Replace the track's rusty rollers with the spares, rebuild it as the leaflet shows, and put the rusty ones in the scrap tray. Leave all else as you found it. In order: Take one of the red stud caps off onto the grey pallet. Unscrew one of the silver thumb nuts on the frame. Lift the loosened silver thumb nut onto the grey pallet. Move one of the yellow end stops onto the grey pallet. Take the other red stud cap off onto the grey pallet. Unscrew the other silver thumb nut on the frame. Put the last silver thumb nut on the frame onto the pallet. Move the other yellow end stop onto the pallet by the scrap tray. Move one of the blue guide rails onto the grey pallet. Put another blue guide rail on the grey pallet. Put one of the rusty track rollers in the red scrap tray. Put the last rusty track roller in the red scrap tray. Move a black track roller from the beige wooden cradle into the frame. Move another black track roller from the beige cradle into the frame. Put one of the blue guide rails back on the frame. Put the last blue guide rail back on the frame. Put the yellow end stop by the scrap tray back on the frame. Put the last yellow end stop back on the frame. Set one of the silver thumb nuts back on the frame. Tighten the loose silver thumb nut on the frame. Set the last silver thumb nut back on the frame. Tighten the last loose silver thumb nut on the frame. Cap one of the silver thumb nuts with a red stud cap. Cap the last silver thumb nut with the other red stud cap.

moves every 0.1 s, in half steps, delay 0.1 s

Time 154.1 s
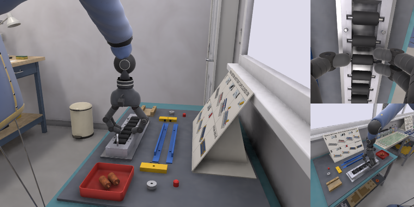C517 R476599467500600499401501516041t500468659i515528659m485534661e461464372

R496454502m500496500e484474488
R498440501e480464493
R499438503e480466493
R499460503
hold
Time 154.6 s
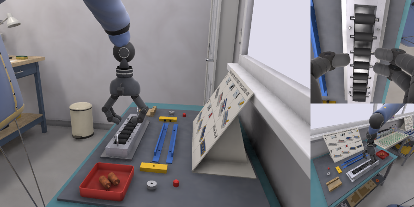C517 R475587467501600500401501516041t500467658i515530660m485531660e457456370

hold
hold
hold
R496496502
hold
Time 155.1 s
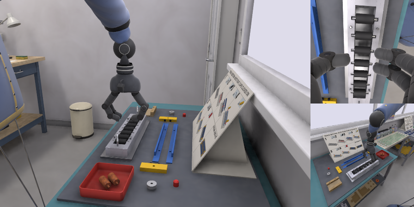C517 R476586467500600499401500516041t500467658i515530660m485531660e457455370

R497496504
hold
hold
hold
Rt500498503i500503503m500502502
Rt500488511i500516512m500515512
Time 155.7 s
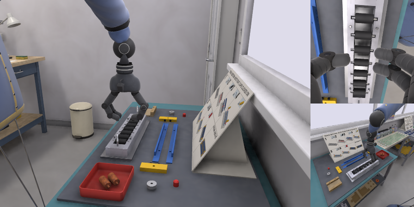C517 R475586467500600499401500516041t500467659i515530660m485531660e457455370

Rt500467519i500537519m500536519
Rt500452516i500546516m500545516
Rt500457508i500540507m500539507
Rt500474500
Rt500487497i500513498m500514498
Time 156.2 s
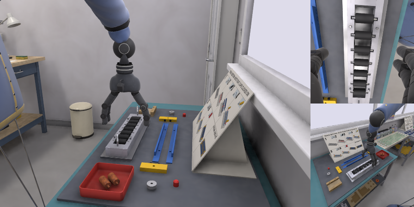C517 R475586467500600499401500516143t500416679i515581680m485581680e457455370

hold
Rt500497499m500504499
R510498501t500508500i500491500m500491500
R530498502t500513500i500488500m500488500
R554498503i500489500m500489500
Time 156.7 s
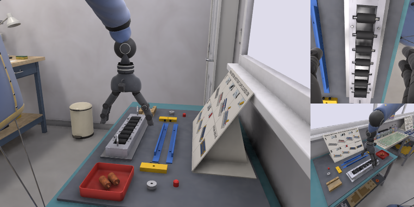C517 R477586467500600499401500516149t500413677i515584679m485585679e457455370

R574498503t500509499i500490499m500490499e509508513
R585498501t500507500i500489500m500489500e511506519
R585498501t500506500i500489500m500489500e513510520
R576502502t500506500i500488500m500489500e515514519
R560508501t500507500i500489500m500489500e514516517
